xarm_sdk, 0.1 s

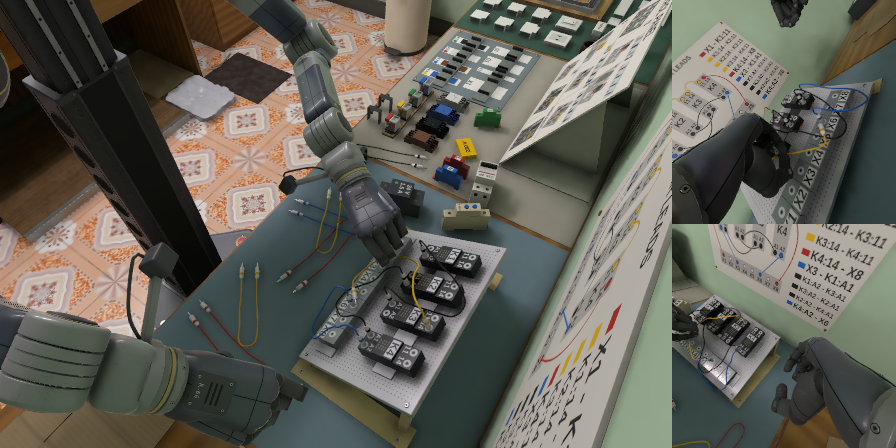R 564 -236 201, -9 35 -93, 97 26 1, 10, tips 17 29 107, 18 64 108, 7 44 74, -10 40 66, -21 39 59. L 560 38 88, 55 -9 -83, -64 60 -49, 0, tips 18 -39 107, 19 -50 108, 6 -44 70, -10 -40 62, -21 -39 56. Base. Camera 746 -315 734, -37 46 -80, 82 58 -5
right.set_servo_cartesian([563.8, -236.1, 201.1, 179.5, -21.1, 105.0])
right.set_gripper_position(85)
right.move_thumb(17.2, 29.4, 106.6)
right.move_index(17.8, 64.3, 107.5)
right.move_middle(6.5, 43.6, 74.0)
right.move_ring(-9.9, 40.3, 66.0)
right.move_little(-21.0, 39.0, 59.4)
left.set_servo_cartesian([560.1, 37.9, 88.0, -149.6, 15.9, -124.1])
left.set_gripper_position(0)
left.move_thumb(17.6, -39.1, 107.1)
left.move_index(19.2, -50.3, 108.3)
left.move_middle(6.2, -43.7, 69.9)
left.move_ring(-9.8, -39.9, 62.2)
left.move_little(-21.0, -39.3, 56.2)
base.move(0.0, 0.0, 0.0)

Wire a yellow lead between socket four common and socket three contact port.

right.set_servo_cartesian([563.8, -236.0, 201.0, 179.5, -21.1, 105.0])
right.set_gripper_position(86)
right.move_thumb(17.2, 29.2, 106.7)
right.move_middle(6.4, 43.7, 73.5)
right.move_ring(-10.0, 40.3, 65.5)
right.move_little(-20.7, 39.0, 59.5)
left.set_servo_cartesian([560.3, 26.3, 115.7, -151.6, 9.4, -125.5])
left.move_thumb(17.3, -44.0, 104.7)
left.move_index(20.0, -44.8, 104.9)
left.move_middle(6.2, -43.7, 66.9)
left.move_ring(-9.8, -39.9, 59.2)
left.move_little(-21.0, -40.3, 54.2)
base.move(-0.1, 0.0, 0.0)
